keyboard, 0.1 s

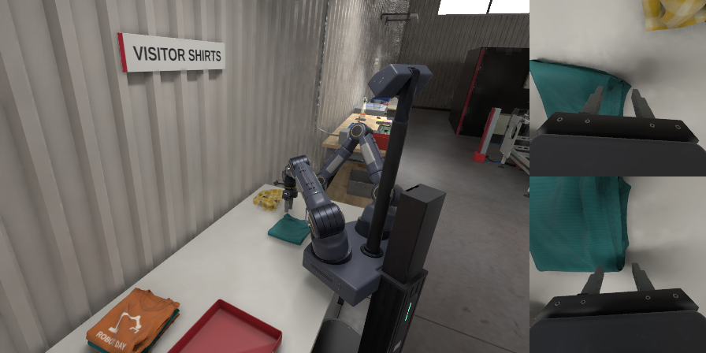R 304 821 1396, -12 99 -9, 47 14 87, 52. L 173 820 1468, 0 99 -16, 46 14 88, 51. Base. Camera 889, 2 39 92, 100 -4 0

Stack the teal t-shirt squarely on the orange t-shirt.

R> a1 r1 s2 x1 L> a1 s3
